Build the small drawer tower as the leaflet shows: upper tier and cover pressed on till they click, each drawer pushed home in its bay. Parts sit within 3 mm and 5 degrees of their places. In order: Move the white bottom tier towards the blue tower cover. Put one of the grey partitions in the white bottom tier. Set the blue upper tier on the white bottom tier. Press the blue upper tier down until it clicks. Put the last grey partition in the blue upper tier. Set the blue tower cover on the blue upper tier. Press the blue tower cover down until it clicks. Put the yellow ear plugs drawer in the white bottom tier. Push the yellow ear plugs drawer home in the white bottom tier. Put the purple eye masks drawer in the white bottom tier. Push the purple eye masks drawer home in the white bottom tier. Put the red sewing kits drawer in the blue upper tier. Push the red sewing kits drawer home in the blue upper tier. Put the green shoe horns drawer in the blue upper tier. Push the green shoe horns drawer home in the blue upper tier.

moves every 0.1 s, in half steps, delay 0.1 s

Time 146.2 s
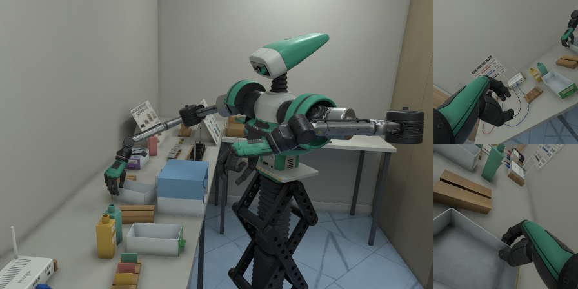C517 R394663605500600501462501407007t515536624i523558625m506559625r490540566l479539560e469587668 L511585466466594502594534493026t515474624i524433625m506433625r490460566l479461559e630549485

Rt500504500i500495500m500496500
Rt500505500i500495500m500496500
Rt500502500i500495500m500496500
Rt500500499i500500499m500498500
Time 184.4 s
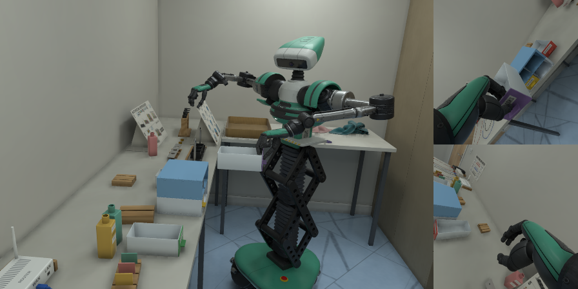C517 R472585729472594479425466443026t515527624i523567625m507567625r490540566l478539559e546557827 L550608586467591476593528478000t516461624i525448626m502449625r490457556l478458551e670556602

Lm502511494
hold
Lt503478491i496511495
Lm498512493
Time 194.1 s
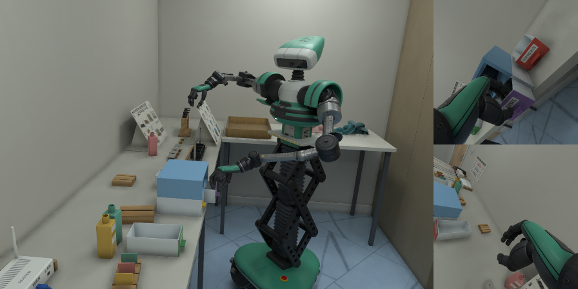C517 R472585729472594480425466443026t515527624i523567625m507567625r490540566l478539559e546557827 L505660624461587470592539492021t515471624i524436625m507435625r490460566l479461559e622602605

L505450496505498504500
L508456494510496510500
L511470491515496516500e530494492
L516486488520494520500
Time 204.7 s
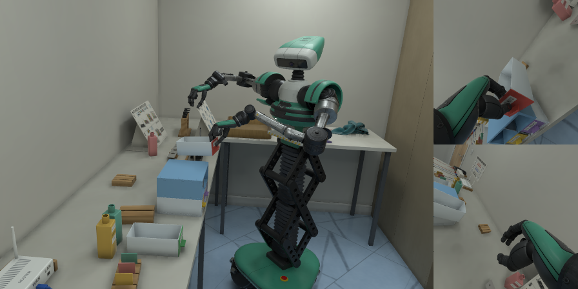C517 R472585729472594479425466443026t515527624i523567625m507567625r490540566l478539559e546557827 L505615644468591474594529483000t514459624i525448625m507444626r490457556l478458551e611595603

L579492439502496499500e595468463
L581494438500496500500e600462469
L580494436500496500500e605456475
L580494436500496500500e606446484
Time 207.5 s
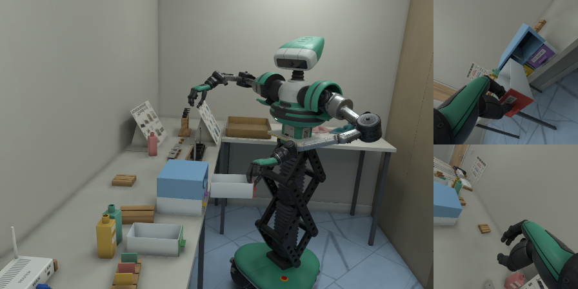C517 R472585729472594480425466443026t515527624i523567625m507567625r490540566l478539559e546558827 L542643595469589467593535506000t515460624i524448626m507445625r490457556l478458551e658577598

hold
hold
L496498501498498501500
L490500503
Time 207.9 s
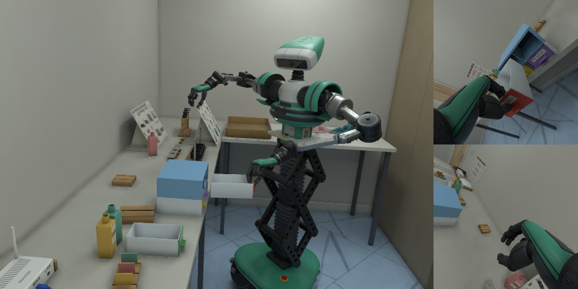C517 R472585729472594480425466443026t515527624i523567625m507567625r490540566l478539559e546558827 L541643595469589466593536507000t515460624i524448626m507445625r490457556l478458551e658578598

L484502505500498503500
L481502505500496503500
L479502506i497511495
L479500506
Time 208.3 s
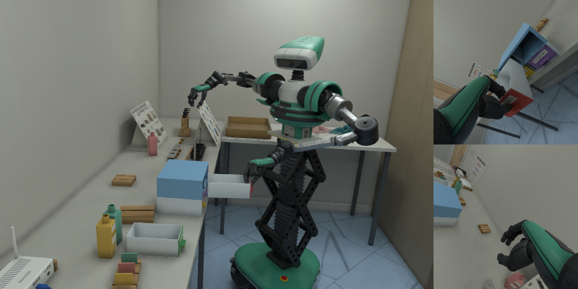C517 R472585729472594480425466443026t515527624i523567625m507567625r490540566l478539559e546558827 L537643597469588465593536509000t515460624i523448626m507445625r490457556l478458551e655582598

L482500506
L485498507
L484498505
L480498503
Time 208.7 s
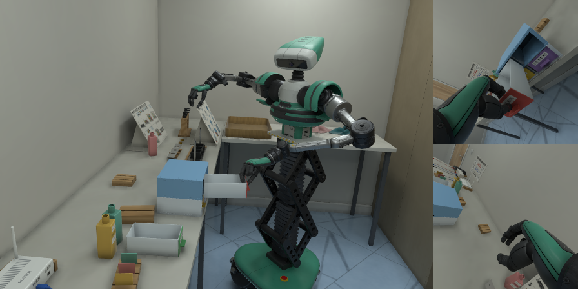C517 R472584729472594480425466443026t515527624i523567625m507567625r490540566l478539559e546558827 L533643598469588465593536509000t515460624i523448625m507445625r490457556l478458551e651585598

L472498496498504501500
L464498490498506501500
L455498487500508500500
L447498487500508500500e456510496
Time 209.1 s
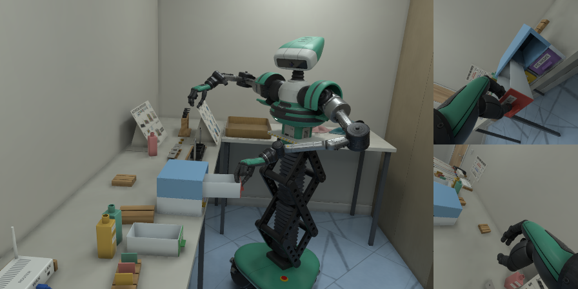C517 R472584729472594480425466443026t515527624i523567625m507567625r490540566l478539559e546558827 L526643596467588466593536505000t515460624i523448625m507445625r490457556l478458551e646588598

L440498491501508502500
L434498493501508502500
L431498495500508500500
L432498497498506501500
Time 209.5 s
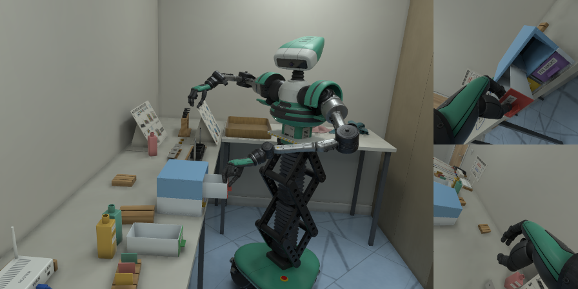C517 R472585729472594480425466444026t515527624i523567625m507567625r490540566l478539559e546557827 L510644594466588468593536499000t515460624i523448625m507445625r490457556l478458551e633591598

L444498500500504503500
L458500502
L477500500
L490498500
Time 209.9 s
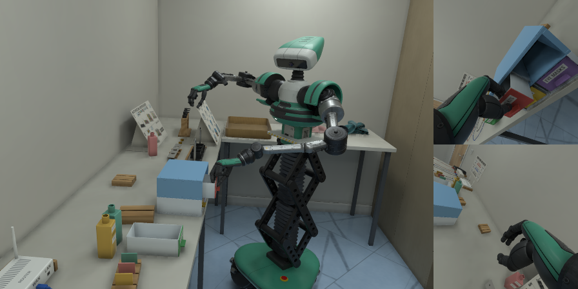C517 R472585729472594480425466443026t515527624i523567625m507567625r490540566l478539559e546557827 L502644594465588469593536497000t515460624i523448625m507445625r490457556l478458551e625593599

hold
Lt507478491i498510496
hold
hold
L500500500500500500500t503489496i498505498m499507497
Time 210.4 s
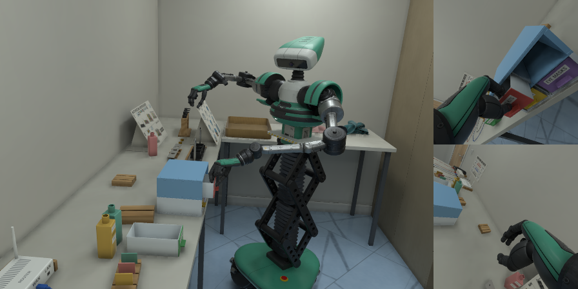C517 R472585729472594480425466443026t515527624i523567625m507567625r490540566l478539559e546557827 L502644594464588469593537498000t515459624i524448626m507445625r490457556l478458551e624593599

L500498500t499500500i499500500m500501500
Lt500501500i499499500m500499500
Lt500501500i500499500m500498500
Lt501502499i500498499m500498499
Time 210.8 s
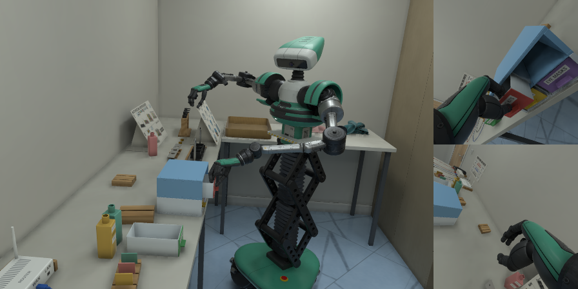C517 R472585729472594480425466443026t515527624i523567625m507567625r490540566l478539559e546557827 L502644594465588469593537497002t515462625i524446626m507443626r490457556l478458551e624593599

Li500497499m500498499
Lt500508500i500491500m500493500r500501504l500501503
Lt500508500i500491500m499493500
Lm499496500r500502506l501502506
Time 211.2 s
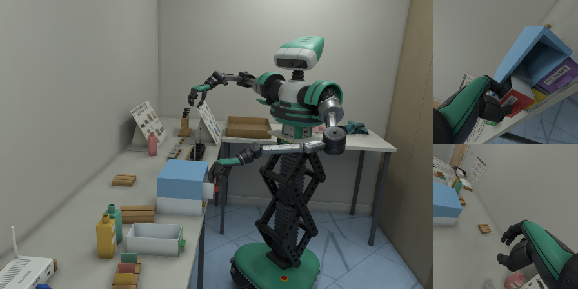C517 R472585729472594480425466443026t515527624i523567625m507567625r490540566l478539559e546557827 L502644594464588469593537498013t515467624i524440625m507438625r490458558l478459552e624593599

Li500497500r500501504
Lr500500504l500500503
Lr500500502l500500502
Lr500500502
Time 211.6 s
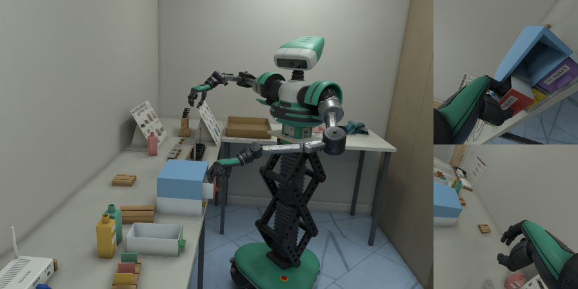C517 R472585729472594480425466443026t515527624i523567625m507567625r490540566l478539559e546557827 L502644594464588469593537498020t515471624i524436625m506436625r490459564l478461558e624593599

L501498502r500500502
Lr500500502l501500501
hold
L500492500
L500482500
L500466500
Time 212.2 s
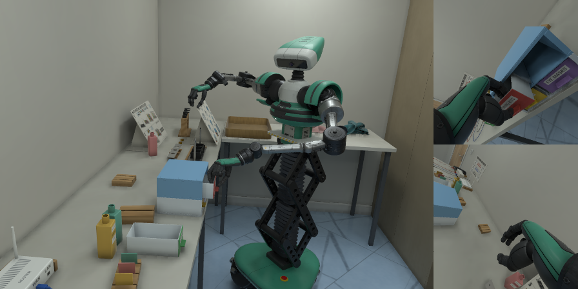C517 R472585729472594480425466443026t515527624i523567625m507567625r490540566l478539559e546557827 L502642595464588469593537498020t515471624i524436625m506436625r490459566l479461559e625592599

L502450499501500502500
L506448498508498507500
L512462499513496513500
L515478496516496518500
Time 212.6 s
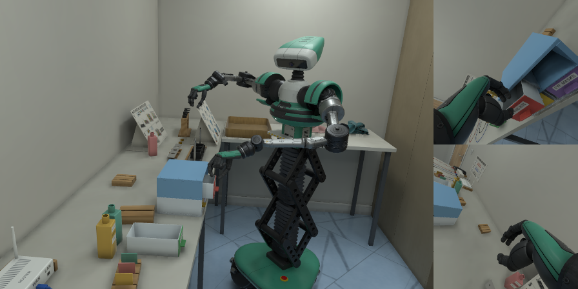C517 R472585729472594479425466443026t515527624i523567625m507567625r490540566l478539559e546557827 L503633594462588471592540500020t515471624i524436625m506436625r490459566l479461559e628589597

L516490495521496521500
L519496495524494525500
L519500495522492526500
L518502497522494526500
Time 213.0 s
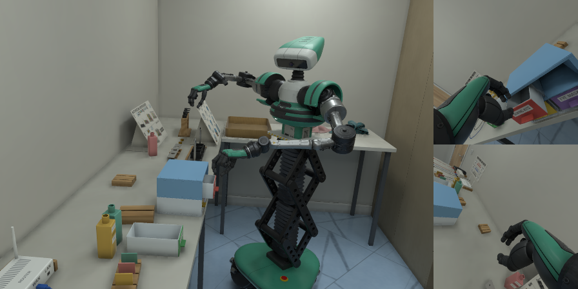C517 R472585729472594479425466443026t515527624i523567625m507567625r490540566l478539559e546557827 L506630594447583485582555513020t515471624i524436625m506436625r490459566l479461559e636593599

L516502498525494526500
L516502498525494526500
L516506498524494525500
L515508496524492525500
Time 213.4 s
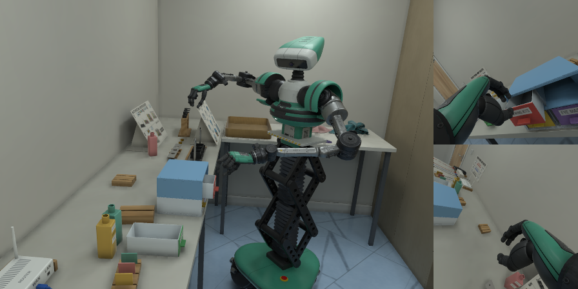C517 R472585729472594479425466443026t515527624i523567625m507567625r490540566l478539559e546557827 L509630594433574497570565528020t515471624i524436625m506436625r490459566l479461559e643603605

L515508496522492526500
L515512496521494524500
L513522497519494521500
L511538501514496515500
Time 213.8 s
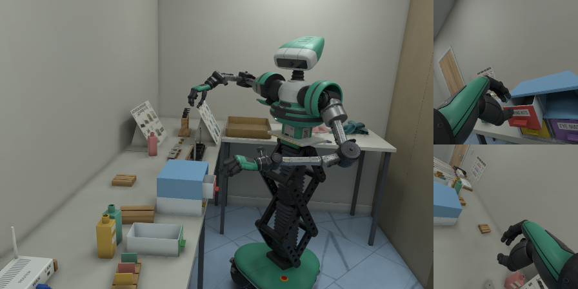C517 R472585729472594479425466443026t515527624i523567625m507567625r490540566l478539559e546557827 L512632593422562504558570541020t515471624i524436625m506436625r490459566l479461559e646616617

L510556503508498507500
L500558503504498505500
L486550505
L470532503500500500500
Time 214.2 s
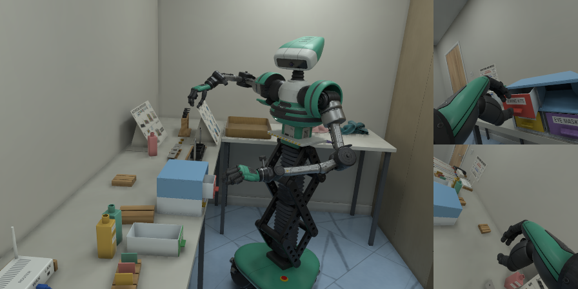C517 R472584729472594480425466443026t515527624i523567625m507567625r490540566l478539559e546557827 L513643594418557506553571546020t515471624i524436625m506436625r490459566l479461559e643623626

L454514502
L446504501
L443500498
L449498499
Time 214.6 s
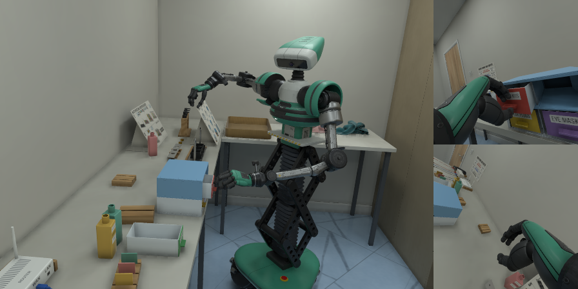C517 R472585729472594480425466444026t515527624i523567625m507567625r490540566l478539559e546557827 L501646594418557506553571546020t515471624i524436625m506436625r490459566l479461559e632624626

L460498498
L473498498
L484500499
L493500500
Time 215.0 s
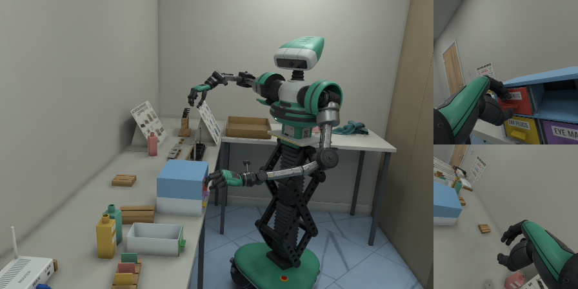C517 R472585729472594480425466443026t515527624i523567625m507567625r490540566l478539559e546557827 L494646594418558506554571546020t515471624i524436625m506436625r490459566l479461559e625623626

hold
hold
hold
L509496498
L520494497t500503500i500495501m500497500
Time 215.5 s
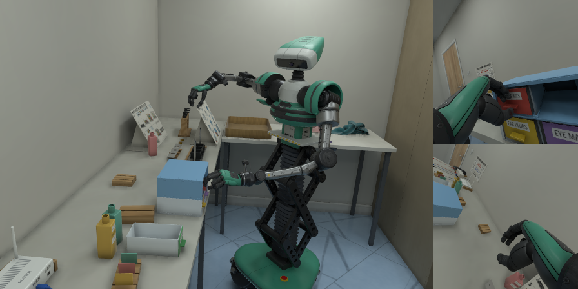C517 R472585729472594480425466443026t515527624i523567625m507567625r490540566l478539559e546557827 L495645594418557506553571545020t515471624i524436625m506436625r490459566l479461559e626623626

L533486497
L538470496499500498500i500498500
L532446496500498497500
L520426497499498496500
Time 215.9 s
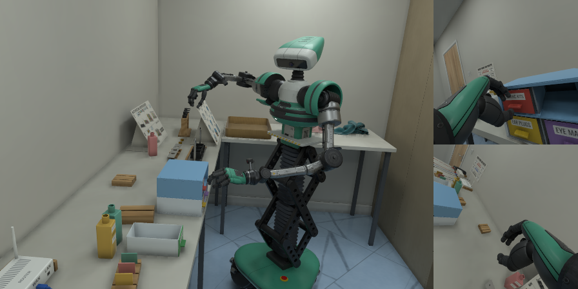C517 R472584729472594479425466443026t515527624i523567625m507567625r490540566l478539559e546557827 L502639593419559505554571546026t515474624i524433625m506433625r490459566l479461559e634621622

L510412497499498496500
L505404496499498496500e519442440
L506402495498498494500e519432435
L511400491
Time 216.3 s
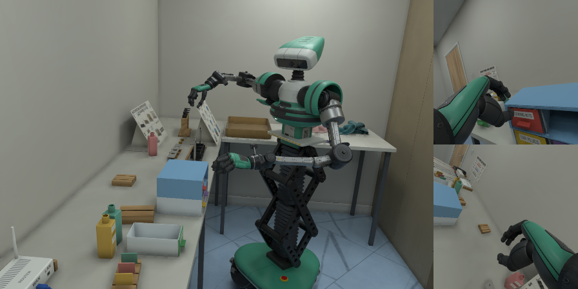C517 R472584729472594479425466444026t515527624i523567625m507567625r490540566l478539559e546557827 L503622592421561503556569546026t515474624i524433625m506433625r490459566l479461559e639610610

L518404491499500496500
L525406486498500494500
L534418479498498494500
L539434475499498496500
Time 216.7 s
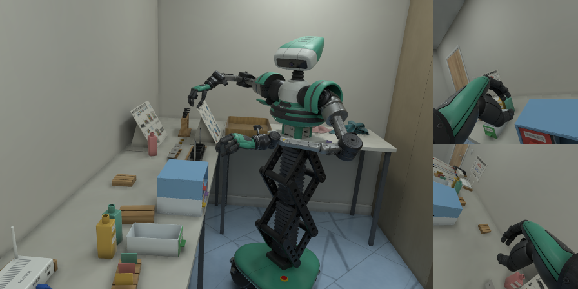C517 R472585729472594480425466443026t515527624i523567625m507567625r490540566l478539559e546557827 L509600589424565501558567546026t515474624i524433625m506433625r490459566l479461559e644594600

L536456478500500497500
L527474482500500497500
L513488490
L503496498
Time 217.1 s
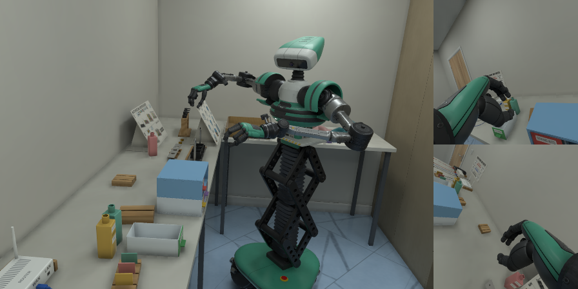C517 R472584729472594479425466443026t515527624i523567625m507567625r490540566l478539559e546557827 L515594585425566501559566546026t515474624i524433625m506433625r490459566l479461559e649586598

hold
hold
hold
B500503498
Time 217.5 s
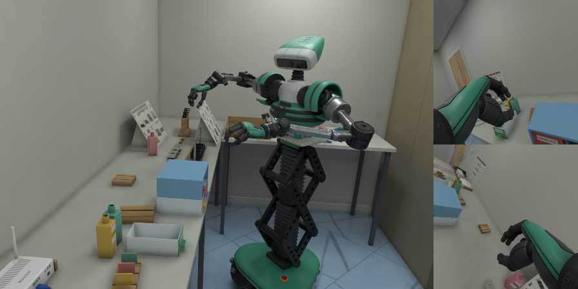C517 R472585729472594480425466444026t515527624i523567625m507567625r490540566l478539559e546557827 L515594585425566501559566546026t515474624i524433625m506433625r490459566l479461559e650586598

B500508495
B500513491
B500519487
B501525483
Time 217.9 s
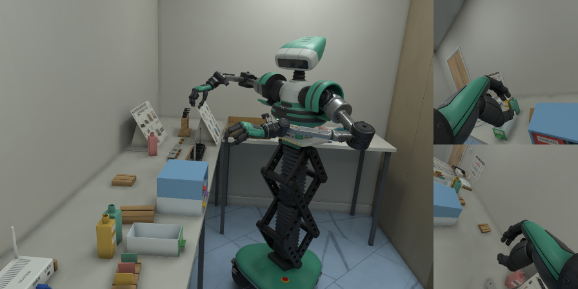C517 R475585728472594480424466446026t515527624i523567625m507567625r490540566l478539559e551557823 L514594583425567503561566544026t515474624i524433625m506433625r490459566l479461559e649586592

B501530479
B501534476
B501538473
B501543471
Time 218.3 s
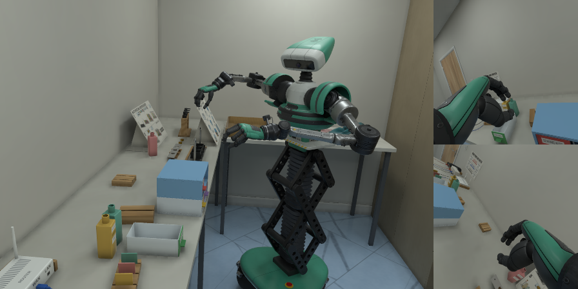C517 R483585724471594482420466451026t515527624i523567625m507567625r490540566l478539559e566557814 L512594577426566508564566540026t515474624i524433625m506433625r490459566l479461559e647586577

B501547468
B502550465
B503553463
B502555462
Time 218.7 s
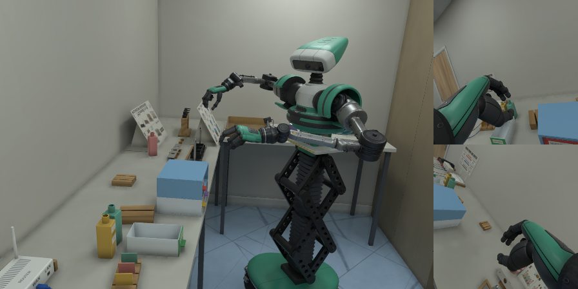C517 R496584718469594485415465460026t515527624i523567625m507567625r490540566l478539559e587557799 L509593569427566516567566533026t515474624i524433625m506433625r490459566l479461559e643586554

B502557461
B503558460
B503559459
B502559459
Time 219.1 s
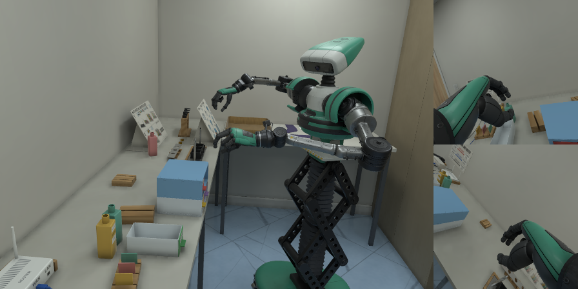C517 R510584708467594490411466471026t515527624i523567625m507567625r490540566l478539559e609557779 L502594558430566526571566524026t515474624i524433625m506433625r490459566l479461559e635586529

B502559460
B503557460
B503556461
B502554463
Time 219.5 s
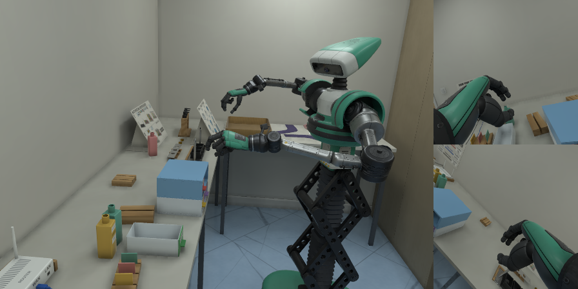C517 R520584699466594493408466481026t515527624i523567625m507567625r490540566l478539559e628557756 L497594550433566533573566516026t515474624i524433625m506433625r490459566l479461559e624586505

B501551465
B502548466
B502545469
B501541472
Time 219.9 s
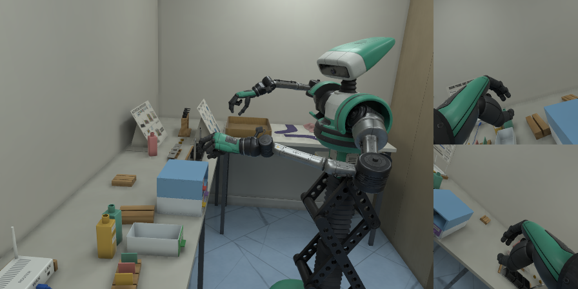C517 R529584688466594497407466491026t515527624i523567625m507567625r490540566l478539559e642557735 L490594543437566540575566508026t515474624i524433625m506433625r490459566l479461559e612586485

B501536475
B501532478
B500527481
B500522485
